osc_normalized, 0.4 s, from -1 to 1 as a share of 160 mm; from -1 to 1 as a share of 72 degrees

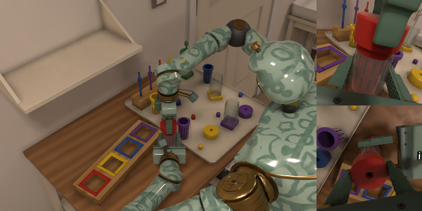R 475 5 156, 0 1 -100, -65 76 0, 59. L 477 -1 84, 59 -79 -13, -80 -60 0, 54. Base. Camera -66 707 1017, 48 -58 -66, -79 -61 -4

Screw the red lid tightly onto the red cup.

[-0.005, -0.001, -0.075, 0.000, 0.000, 0.000, 0.11, 0.000, 0.000, 0.000, 0.000, 0.000, 0.000, 0.21, 0.000, 0.000, 0.000]
